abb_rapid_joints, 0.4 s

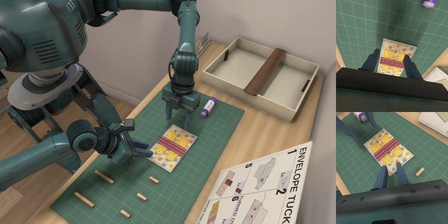R joints 53 50 -67 119 -122 50 9, 464 -73 63, 42 58 -69, 83 -55 4, 23. L joints 90 30 -97 93 -87 74 -29, 486 74 64, 2 -16 -99, 100 -2 3, 60. Torso joints 336. Base. Camera 727 -378 665, -36 57 -74, 85 53 0
T_ROB_R: MoveAbsJ [52.9,49.8,-67.2,119.1,-122.3,49.8,8.9], vmax, fine, tool0;
T_ROB_R: g_MoveTo 22.7;
T_ROB_L: MoveAbsJ [89.8,29.6,-97.2,92.9,-87.3,73.6,-28.6], vmax, fine, tool0;
T_ROB_L: g_MoveTo 59.5;
Set_torso [336.3];
Set_base [0.0,0.0,0.0];

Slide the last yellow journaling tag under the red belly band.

T_ROB_R: MoveAbsJ [63.7,50.4,-63.7,101.3,-81.2,67.7,-41.0], vmax, fine, tool0;
T_ROB_R: g_MoveTo 76.2;
T_ROB_L: MoveAbsJ [81.7,48.8,-85.0,91.8,-67.6,67.5,-55.8], vmax, fine, tool0;
T_ROB_L: g_MoveTo 110.0;
Set_base [0.0,0.1,0.0];
